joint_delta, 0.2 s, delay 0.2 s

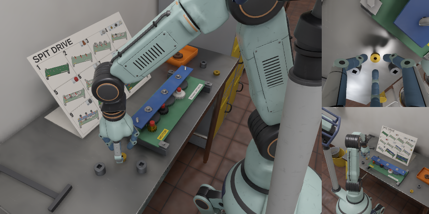R joints -30 7 114 -8 50 -150, 340 198 906, -1 -1 -100, -100 -8 1, 43, tips 0 -30 147, 25 15 147, -26 15 147. Torso joints 164. Base. Camera 9 547 1499, 36 -65 -67, -87 -50 1

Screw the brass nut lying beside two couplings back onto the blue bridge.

R502502501502494495499i500500500m500500500 B500500500
